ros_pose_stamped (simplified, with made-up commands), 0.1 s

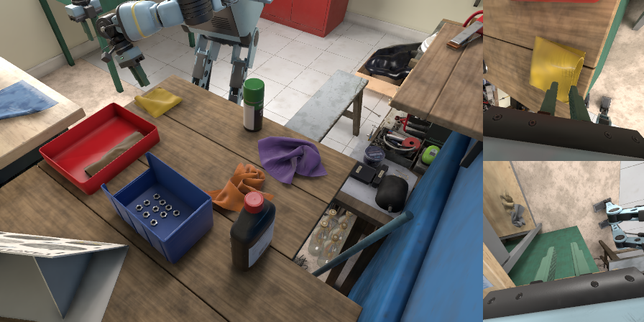R 392 -310 144, 2 5 -100, -97 24 -1, 26. L 485 -46 59, 12 47 -87, -23 -84 -49, 21. Base. Camera 1253 670 750, -60 -26 -75, -39 92 -1
right_pose: {position: {x: 0.3918, y: -0.3101, z: 0.1440}, orientation: {x: -0.615, y: 0.788, z: 0.014, w: 0.022}}
right_gripper: {position: 0.0264}
left_pose: {position: {x: 0.4846, y: -0.0460, z: 0.0591}, orientation: {x: -0.960, y: 0.128, z: -0.030, w: 0.249}}
left_gripper: {position: 0.0209}
base: {forward: 0.0000, left: 0.0000, turn_left: 0.000}

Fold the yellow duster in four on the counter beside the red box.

right_pose: {position: {x: 0.3918, y: -0.3096, z: 0.1445}, orientation: {x: -0.615, y: 0.788, z: 0.013, w: 0.022}}
left_pose: {position: {x: 0.4860, y: -0.0370, z: 0.0805}, orientation: {x: -0.971, y: 0.134, z: -0.025, w: 0.195}}
left_gripper: {position: 0.0222}
base: {forward: 0.0001, left: -0.0001, turn_left: 0.000}
